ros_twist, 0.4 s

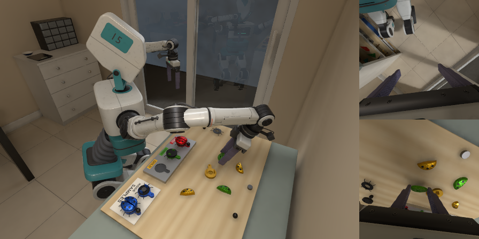R 368 -495 52, -31 28 -91, -67 -74 0, 56. L 440 200 89, 0 0 -100, 0 100 0, 128. Base. Camera -49 -956 672, 34 74 -58, 91 -42 -1

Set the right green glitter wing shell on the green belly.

right_twist: {linear: {x: 0.072, y: -0.003, z: 0.041}, angular: {x: -0.68, y: -0.69, z: -0.15}}
right_gripper: {position: 0.053}
left_twist: {linear: {x: 0.000, y: 0.000, z: 0.000}, angular: {x: 0.00, y: 0.00, z: 0.00}}
left_gripper: {position: 0.128}
cmd_vel: {linear: {x: 0.000, y: 0.000}, angular: {z: 0.000}}
